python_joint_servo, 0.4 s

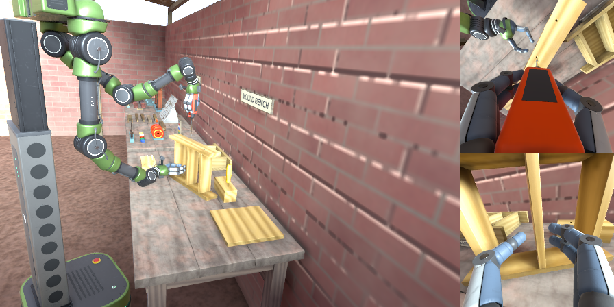R joints -6 -10 66 139 -42 -57, 548 -157 132, 99 -13 0, -13 -99 0, 36, tips 0 -27 145, 12 26 146, -12 26 147. L joints -42 50 74 -36 -102 -130, 605 -166 455, 0 0 -100, 93 38 0, 35, tips 0 26 144, 12 -26 146, -12 -26 146. Torso joints 749. Base. Camera -315 -1448 745, 66 69 -31, 74 -67 8
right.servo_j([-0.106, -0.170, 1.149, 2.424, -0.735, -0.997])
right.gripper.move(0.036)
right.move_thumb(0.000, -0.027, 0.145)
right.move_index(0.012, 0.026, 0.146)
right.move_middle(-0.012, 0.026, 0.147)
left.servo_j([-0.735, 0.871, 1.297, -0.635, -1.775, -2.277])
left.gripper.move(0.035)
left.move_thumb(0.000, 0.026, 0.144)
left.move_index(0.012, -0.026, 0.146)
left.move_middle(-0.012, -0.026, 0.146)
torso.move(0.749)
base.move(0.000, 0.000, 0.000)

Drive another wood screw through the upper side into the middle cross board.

right.gripper.move(0.037)
right.move_thumb(0.000, -0.028, 0.145)
left.servo_j([-0.737, 0.854, 1.311, -0.634, -1.767, -2.270])
left.gripper.move(0.020)
left.move_thumb(0.000, -0.006, 0.130)
left.move_index(0.012, 0.000, 0.137)
left.move_middle(-0.012, 0.000, 0.137)
